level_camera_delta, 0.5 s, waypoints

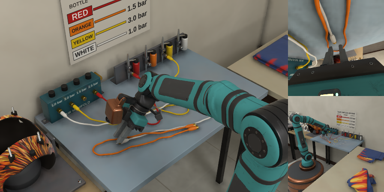R -99 956 969, -54 80 -25, 42 0 -91, 20. Camera 992, -1 62 78, 100 1 0

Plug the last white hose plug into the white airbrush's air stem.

R500520500500501500500
